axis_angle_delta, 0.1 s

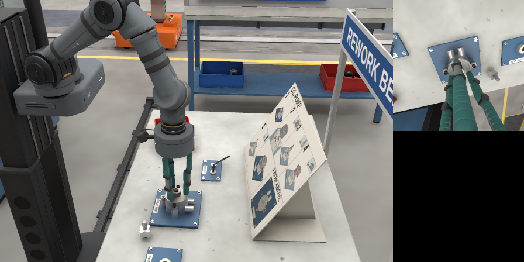R 461 -260 74, 0 0 -100, 50 -86 0, 40. Camera 600 -1120 794, -8 85 -52, 100 9 -1

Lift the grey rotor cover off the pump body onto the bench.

position: 0.0 0.0 0.0; gripper: 1.2
